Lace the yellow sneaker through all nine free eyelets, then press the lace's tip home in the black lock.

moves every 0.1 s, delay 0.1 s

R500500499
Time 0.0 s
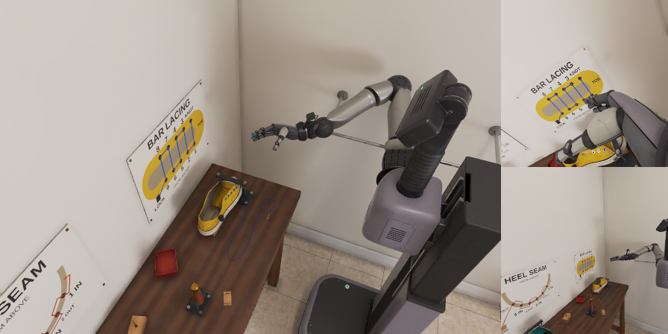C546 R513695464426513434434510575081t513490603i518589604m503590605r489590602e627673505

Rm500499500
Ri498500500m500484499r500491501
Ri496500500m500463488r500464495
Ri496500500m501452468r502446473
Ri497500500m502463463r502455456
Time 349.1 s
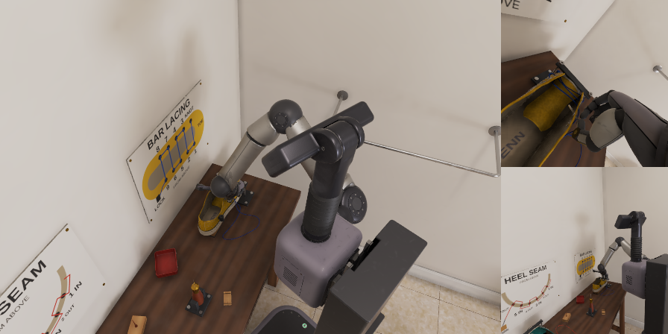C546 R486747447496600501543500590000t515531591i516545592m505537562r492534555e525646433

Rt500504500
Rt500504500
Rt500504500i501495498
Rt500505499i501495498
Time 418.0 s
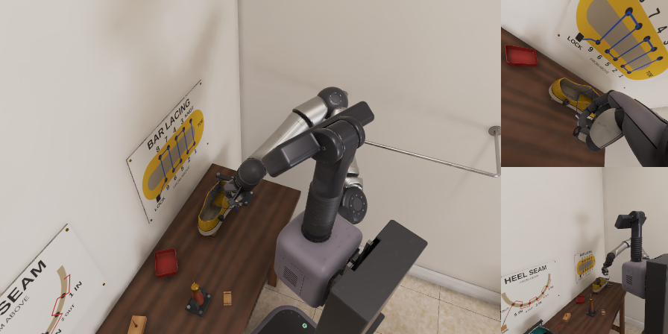C546 R490726419517597484427523564000t515533590i516542591m505537552r492537547e558651453

R502540496493462499500
R502539495495462502500
R503538495497462505500
R503537494498462509500
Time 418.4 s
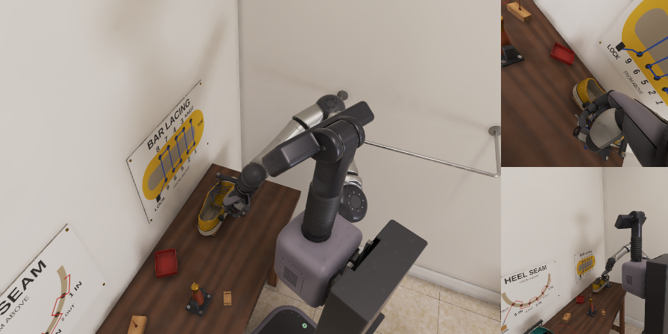C546 R491740418523596487406526523000t515533590i516542591m505537552r492537547e560662459

R503536494499462511500e511531512
R504535494501463513500
R504533495503465515500
R505532495503468515500
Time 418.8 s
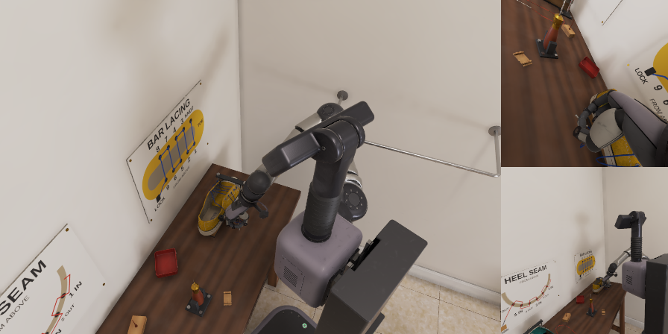C546 R492753417513599496403511479000t515533590i516542591m505537552r492537547e563672462

R505532494503473513500
R505533493502481509500
R505534493501489505500e498531504
R504534493501495502500
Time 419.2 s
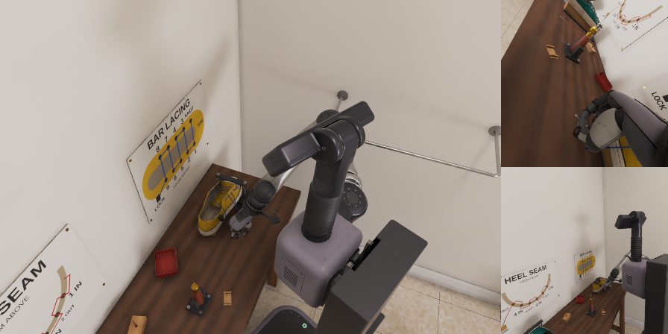C546 R494764415501600500411501454000t515533590i516542591m505537552r492537547e563680464

R504531494
R502525495
R501518497
hold
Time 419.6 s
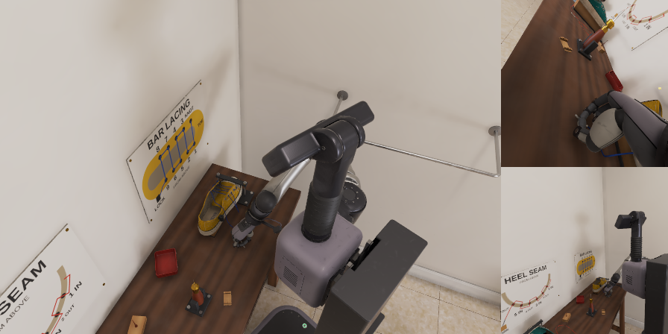C546 R495774414500600501412500453000t515533590i516542591m505537552r492537547e563689465

R500504499
R500501499
Rt505510494i502493496
hold
Rt504508495i501495497
Rt501503499i500498499
Rt500499500i500501500
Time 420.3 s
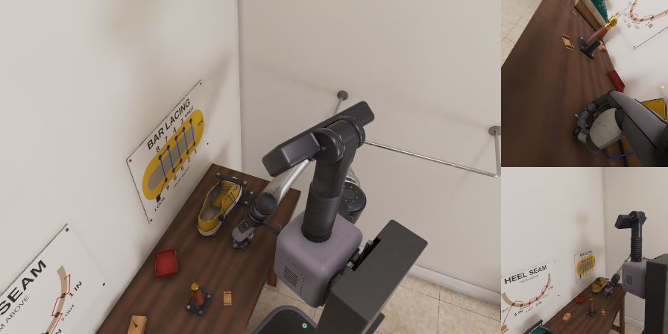C546 R495775414500600500412500453000t515533590i516542591m505537552r492537547e563690465

Rt500498500i500502500
Rt500496500i499504500
Rt500495501i499505501
Rt500488501i498516501m500500502r500499504
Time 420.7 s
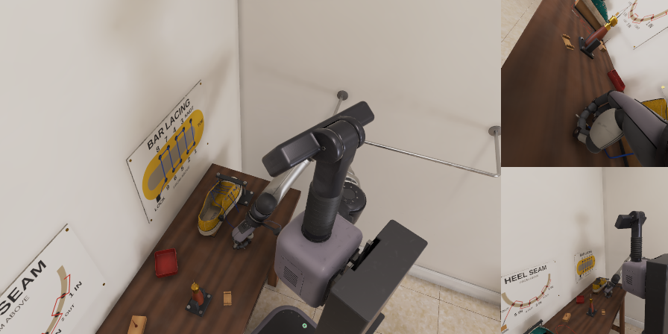C546 R495775414500600500412500453000t515530590i516544590m505537552r492537547e563690465

Ri498517501m500498506r500497505
Rt499490501i498517500m500498507r500498505
Rt499493501i498511500m500499506r500499505
Rt499497500i499505500m500501505r500500504
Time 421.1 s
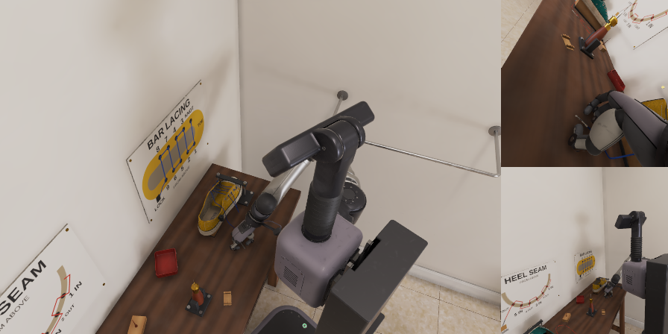C546 R495775413500600501412500453016t514520590i514561590m505535558r492534552e563690465

Rt500504499i501495500m500501503r500500502
Rt501510498i502488498m500501499r500500499
Rt501513497i502485497m500500497r500500498
Rt501510497r500500498
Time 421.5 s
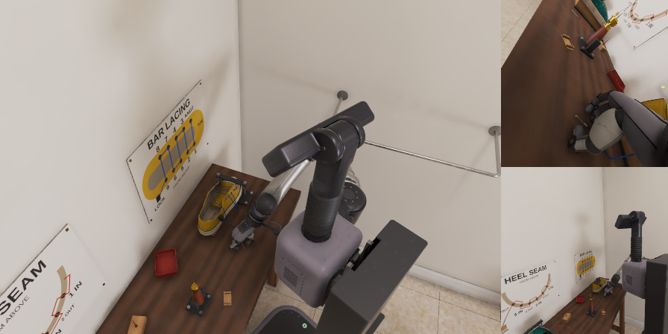C546 R495775414500600501412500453010t514524589i515556590m505537561r492534554e563690465

Rm500500497r500500498
Rt499492502i498507503m500500503r500500503
R498498502i498509504m500499503
R496497504t499491503
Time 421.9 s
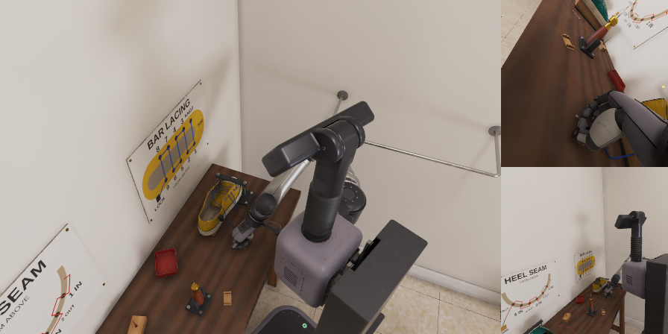C546 R495775414500600501412500453004t515528588i515552589m505536559r492534554e562690465

R494497507m500501502r500500501
R493498507
R495498505m500501501
R498499502
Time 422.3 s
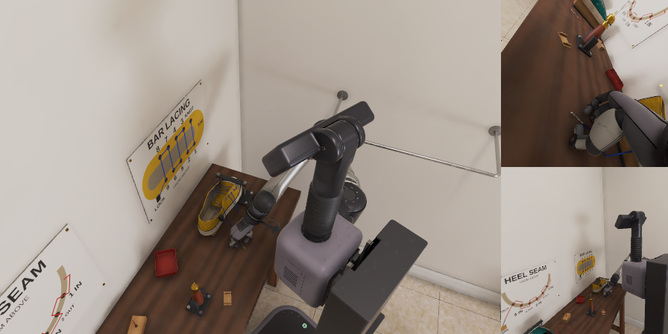C546 R493774416500600501412500453013t514522590i514558592m505537562r492534556e561687465

hold
hold
hold
hold
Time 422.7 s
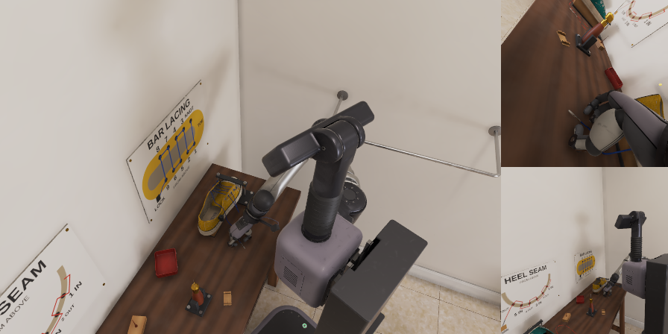C546 R493774417500600501412500453013t514522590i514558592m505537562r492534556e561687465

hold
hold
R500501498500502500500t500501500i500499500
R500502497499504500500t501505499i501495498m500500498r500500498
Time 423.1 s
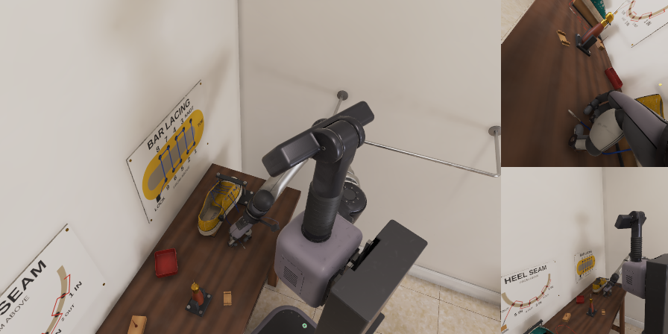C546 R493774417500600501412500453013t514522590i514558592m505537562r492534556e561687465

R500502497499504500500t501505500i501495500m500500501r500499500
Ri501495500m500500501
R500500499i500496501m500500501r500500501
Ri500496500
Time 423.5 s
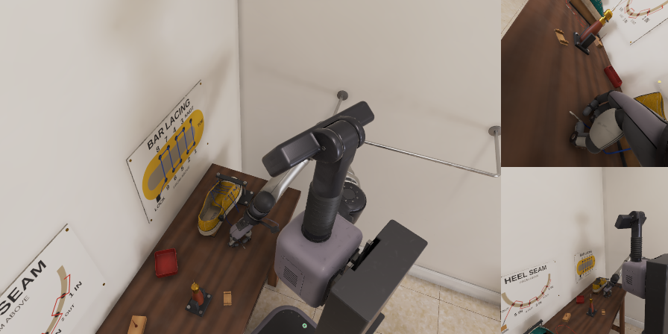C546 R493775416500600500410500456006t515526590i515553591m505537563r492533555e562689465

Rt500501500i500496500
Rt500502500i501496500
Rt500503500i501496500
Rt500503500i501496501
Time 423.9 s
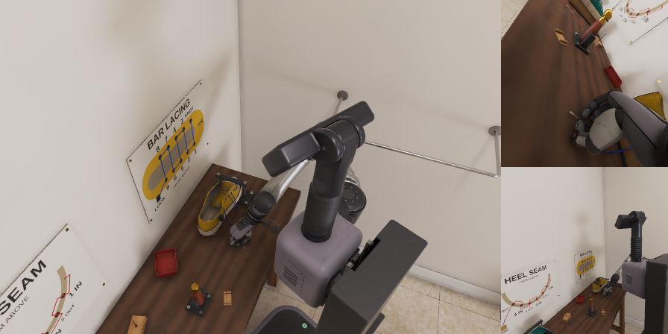C546 R493775416500600500410500456002t515528590i516548591m505537562r492534556e562689465

Rt500504500i500496500
Rt500504500i500496500
Rt500504500i500497500
Rt500504500
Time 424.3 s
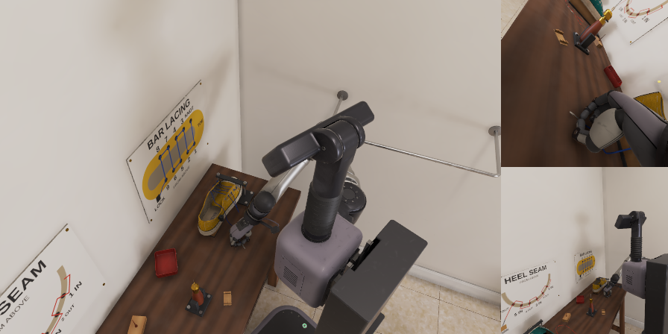C546 R493775416500600500410500456000t515532590i516544591m505537562r492534556e562689465

Rt500502499i500498499
Rt501507495i502493495m500500498r500500498
Rt502512492i503488492m500500497
Rt502513491i503487491r500500497
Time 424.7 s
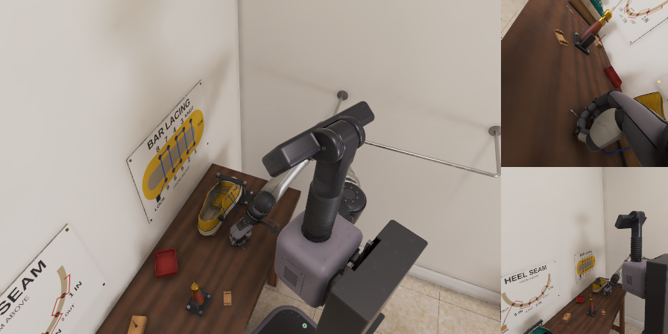C546 R493775416500600500410500456000t515532590i516544591m505537561r492534555e562689465

Rt502514491m500500497
Ri503487491m500500497r500500498
Rr500500498
Rm500500497r500500498
hold
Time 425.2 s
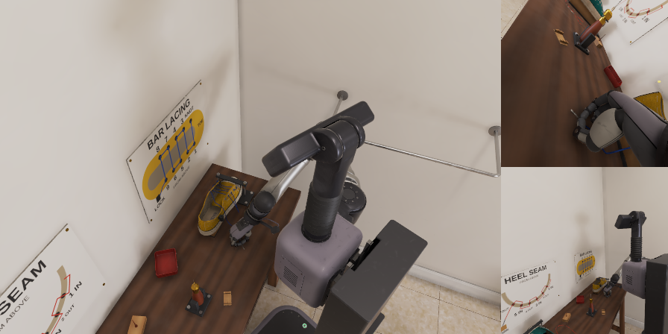C546 R493775416500600500410500456000t515532590i516543591m506537556r492534551e562689465

Rm500500497r500500498
hold
hold
Rm500501498r500501498
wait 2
R499492500e505499501
R499484500r500501499
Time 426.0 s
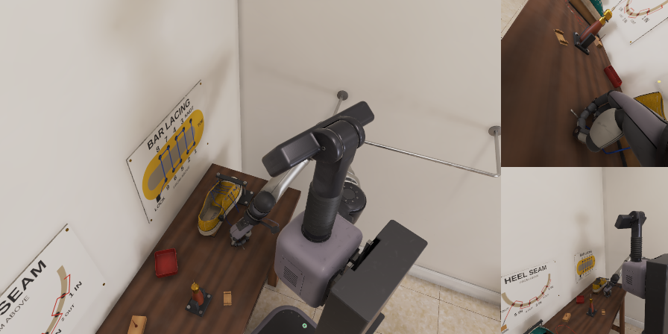C546 R493775416500600500410500456000t515532590i516543591m506538553r492535548e563689465

R499474500500501501500
R499469500498503501500
R499464501492508501500
R499460504487514502500
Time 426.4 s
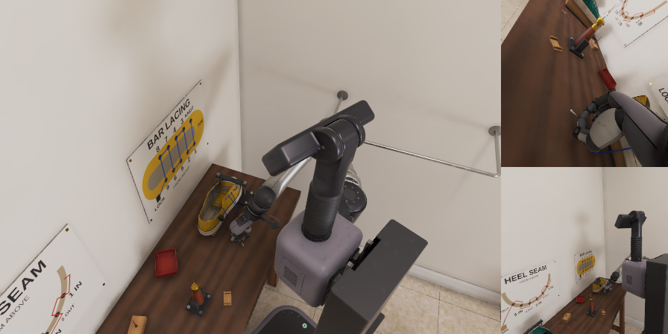C546 R493766416499600498409498459000t515532591i516543591m506538552r492536547e567683464

R493452510483521504500
R486445516482525506500
R480438520481528506500e534491492
R477432522481530506500
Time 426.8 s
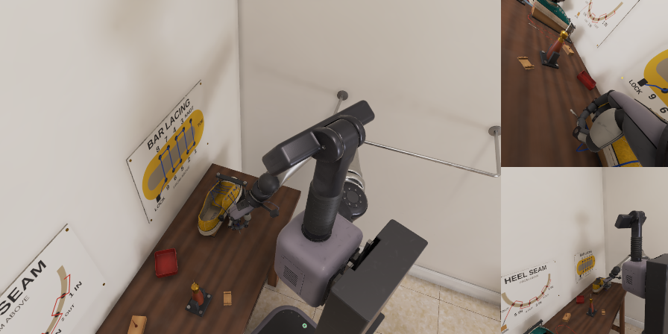C546 R490749420491597479402488484000t515532591i516543591m506538552r492536547e578678462

R478427522479530506500
R480423521478529507500
R482422520477526509500
R483422519476524510500
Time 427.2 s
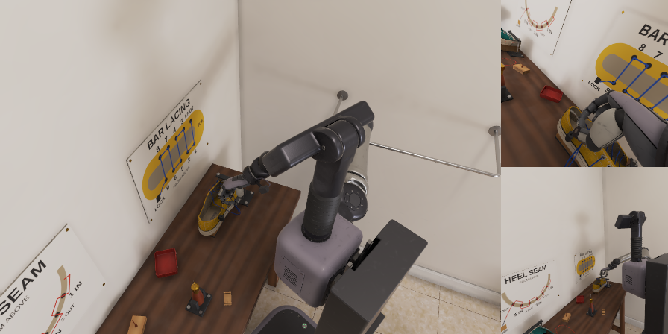C546 R482723427473588462405481523000t515532591i516543591m506538552r492536547e587674459

R484422519476521511500
R483422520475519511500
R483423520475517511500
R482423520475516511500
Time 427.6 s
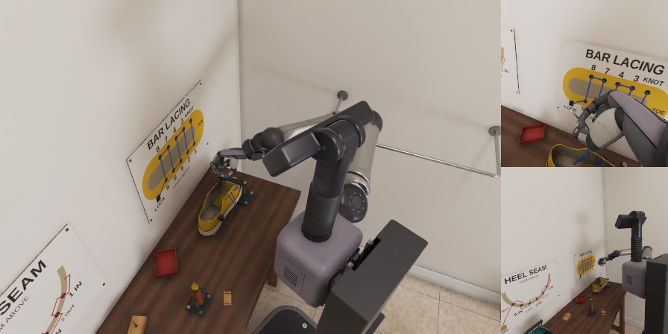C546 R475695434451570448417481552000t515532591i516543591m506538552r492536547e590671457

R482423519475514511500
R482423519475513512500e490487499
R482423519475512512500
R483424519475511511500
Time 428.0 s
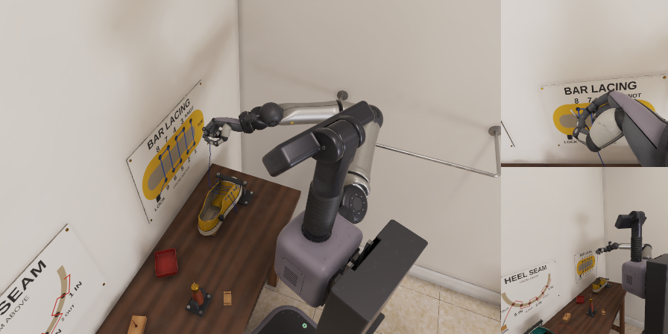C546 R469667441434545440429490570000t515532591i516543591m506538552r492536547e587666456

R484424517477509511500
R487427515479508511500
R491434512482506510500
R495445509485505509500
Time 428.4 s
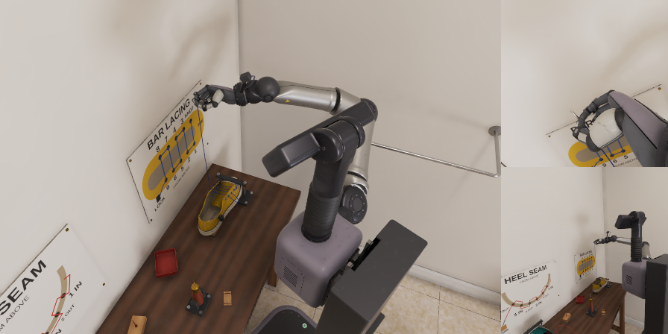C546 R463641447423518439438502578000t515532591i516543591m506538552r492536547e581659455

R498461506490503506500
R499474503493502504500
R500486501
hold
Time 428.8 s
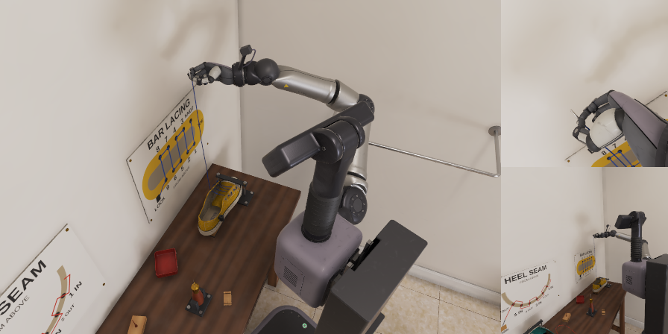C546 R462627449420505440440508580000t515532591i516543591m506538552r492536547e579656454

R499498499500501501500
hold
R499500498
hold
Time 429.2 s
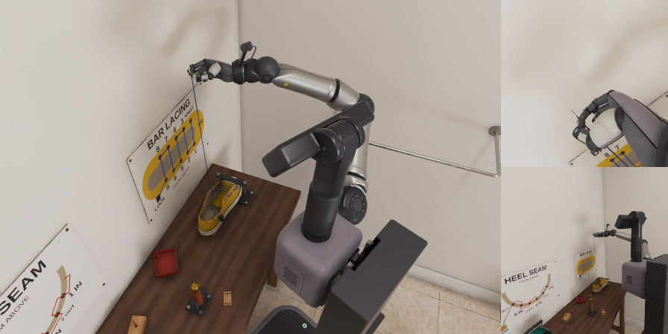C546 R462626450420504441441508580000t515532591i516543591m506538552r492536547e579656454

hold
R500498499
R499495499
R499493498
R499492498
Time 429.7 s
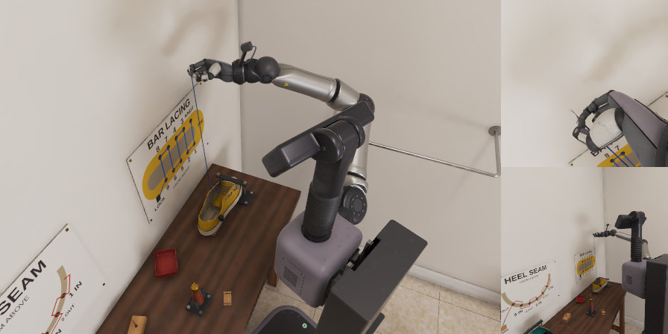C546 R462625450420504441441508580000t515532591i516543591m506538552r492536547e578655454

R499492497
R500492498
R500492498
R500491498
